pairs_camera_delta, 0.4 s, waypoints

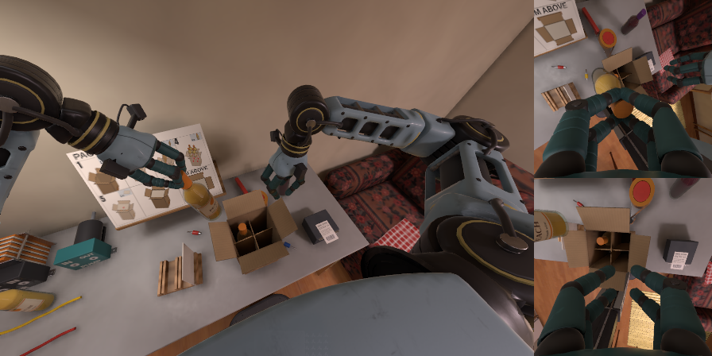R 34 27 476, -16 66 73, 89 -22 40, 19, tips 19 -17 131, 19 18 131, -19 17 132, -19 -17 131. L -187 -4 377, 42 41 81, 91 -20 -37, 0, tips 19 2 129, 19 -8 129, -19 -6 130, -19 4 130. Base. Head -23 52. Camera 833, 0 -62 -79

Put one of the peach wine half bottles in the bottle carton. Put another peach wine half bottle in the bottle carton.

R: position x=+60 y=-63 z=-74 rotation rx=-0.4 ry=+0.3 rz=-0.5 grip=-1 thumb thumb_x=+0 thumb_y=+0 thumb_z=+0 index index_x=+0 index_y=+0 index_z=+0 middle middle_x=+0 middle_y=+0 middle_z=+0 ring ring_x=+0 ring_y=-1 ring_z=+0 | L: position x=+108 y=-35 z=+8 rotation rx=-5.3 ry=-2.5 rz=+3.4 grip=+1 thumb thumb_x=-1 thumb_y=-22 thumb_z=-15 index index_x=+0 index_y=+32 index_z=-23 middle middle_x=+0 middle_y=+36 middle_z=-29 ring ring_x=+0 ring_y=-34 ring_z=-28 | base forward=+0 left=+0 turn_left=+0.0
